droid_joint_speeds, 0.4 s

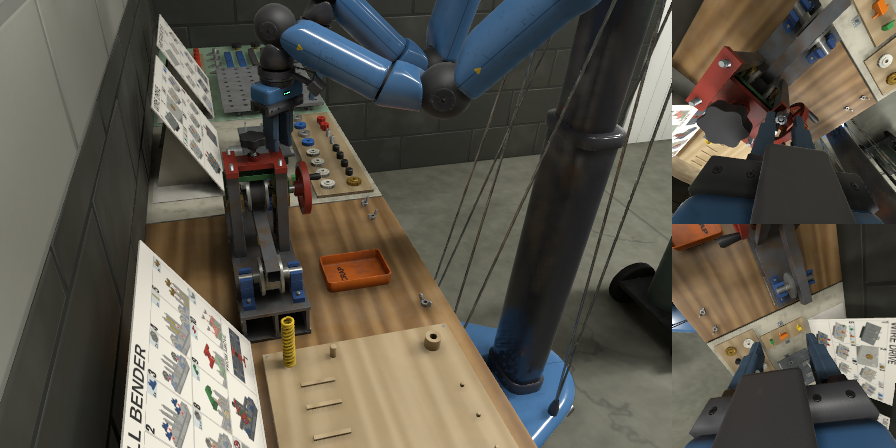R joints 0 7 125 0 -115 -80, 490 -216 326, 30 0 -95, 94 -17 30, 62. L joints -27 33 80 0 -112 -26, 561 -30 290, 2 -1 -100, -80 -60 -1, 26. Torso joints 845. Base. Camera 693 954 758, -21 -80 -56, -97 24 1

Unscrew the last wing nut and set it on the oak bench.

[0.01, 0.00, -0.01, 0.00, 0.00, 0.00, 0.35, 0.01, 0.08, -0.15, 0.01, 0.03, 0.00, 1.00, 0.000, 0.000, 0.000, 0.000]
